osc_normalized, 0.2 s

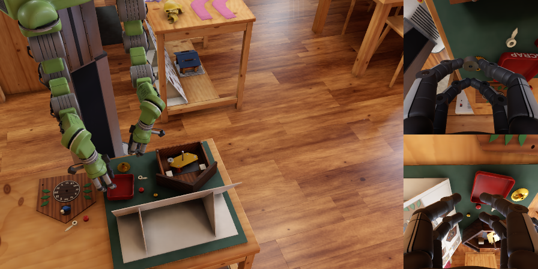R 490 -303 143, 14 21 -97, -86 51 -1, 28, tips 19 -22 147, 18 22 147, -18 22 147, -18 -22 147. L 401 -110 89, -23 -28 -93, 77 -64 0, 18, tips 18 17 146, 18 -18 146, -18 -5 145, -18 5 145. Base. Camera 1287 -717 1277, -45 53 -72, 74 68 3

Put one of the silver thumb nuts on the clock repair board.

[0.000, 0.000, 0.000, 0.000, 0.000, 0.000, 0.55, 0.000, 0.000, 0.000, 0.000, 0.000, 0.000, 0.000, 0.000, 0.000, 0.000, 0.000, 0.000, -0.211, -0.181, -0.059, 0.008, 0.006, -0.185, 0.95, 0.000, -0.024, -0.012, 0.000, 0.031, -0.019, 0.000, 0.031, -0.019, 0.000, -0.031, -0.019, 0.000, 0.000, 0.000]
